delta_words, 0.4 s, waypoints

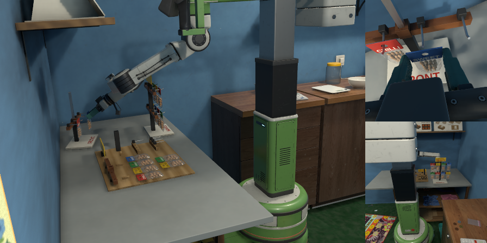R -542 511 1903, -82 58 -5, -6 1 100, 51. Base. Camera 1459, -2 29 96, 100 6 0

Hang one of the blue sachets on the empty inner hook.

R left 2 down 4 near 2 tipaway 0 close 2 B500500500
